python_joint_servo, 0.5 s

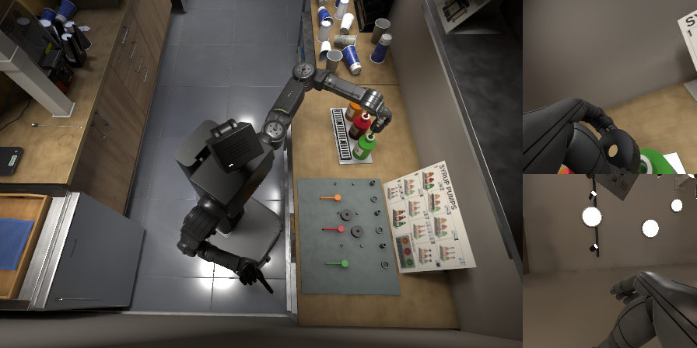R joints -20 14 -2 137 28 50 -29, 352 -244 372, 80 -18 57, -57 3 82, 81, tips 13 -10 103, 18 89 104, 3 90 105, -11 90 102, -24 88 86. L joints 80 105 -73 108 65 -75 66, 387 591 260, 9 -7 -99, -52 -85 1, 46, tips 13 -3 105, 20 -61 106, 5 -63 105, -8 -36 47, -18 -35 42. Torso joints 772. Base. Camera 381 -273 1275, -25 33 -91, 81 58 -1
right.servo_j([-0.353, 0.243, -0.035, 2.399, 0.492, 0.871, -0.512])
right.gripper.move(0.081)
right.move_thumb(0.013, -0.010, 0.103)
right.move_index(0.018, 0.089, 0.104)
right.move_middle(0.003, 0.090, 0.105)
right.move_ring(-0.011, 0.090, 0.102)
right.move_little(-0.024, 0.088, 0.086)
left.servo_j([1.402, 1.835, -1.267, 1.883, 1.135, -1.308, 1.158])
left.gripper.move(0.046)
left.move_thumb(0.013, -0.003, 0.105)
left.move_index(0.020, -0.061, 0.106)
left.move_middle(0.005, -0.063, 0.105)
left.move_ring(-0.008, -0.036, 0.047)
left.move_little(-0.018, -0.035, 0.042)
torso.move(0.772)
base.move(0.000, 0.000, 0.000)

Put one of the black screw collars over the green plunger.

left.servo_j([1.389, 1.836, -1.277, 1.885, 1.119, -1.294, 1.182])
left.gripper.move(0.032)
left.move_thumb(0.014, -0.020, 0.104)
left.move_index(0.019, -0.050, 0.102)
left.move_middle(0.005, -0.058, 0.103)
